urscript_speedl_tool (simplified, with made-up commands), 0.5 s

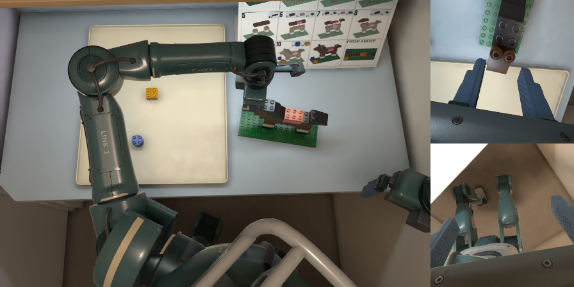R 319 652 69, 0 100 0, 89 0 -45, 110. L 95 843 351, 6 100 0, -14 1 -99, 39. Base. Camera 1028, 0 96 27, 100 0 0

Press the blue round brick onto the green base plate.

right: speedl(in_tool([0.000, 0.000, 0.000, 0.00, 0.00, 0.00]), a=5)
right: rq_move(0)
left: speedl(in_tool([-0.242, 0.046, 0.009, 0.02, 0.39, -0.11]), a=5)
left: rq_move(144)
set_base([0.000, 0.000, 0.000])
